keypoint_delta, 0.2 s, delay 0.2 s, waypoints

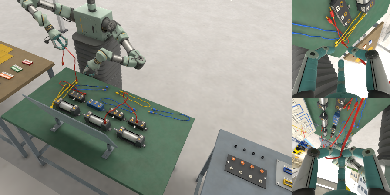R -558 854 1317, 60 71 -37, 52 0 85, 6, tips 0 -11 133, 9 6 132, -9 7 131. L -409 1028 1257, -61 79 7, -49 -31 -81, 40, tips 0 28 146, 24 -14 146, -24 -14 147. Base. Camera 1234, 4 71 70, 100 -6 0

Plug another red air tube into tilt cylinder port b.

R499559508505500505498500495t500505497i494496496m504497497 L486585519497499496502502503t500500500i501499500m500500500 B500500500
